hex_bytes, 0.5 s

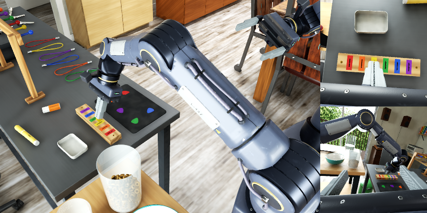R 257 392 727, -89 7 -46, -45 -33 83, 110. L -208 632 686, -30 92 -27, -69 -1 73, 0. Camera 691, -1 66 75, 100 1 0

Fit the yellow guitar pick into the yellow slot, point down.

8008008008008008000007FB80C81C81F7EE7EEFFF
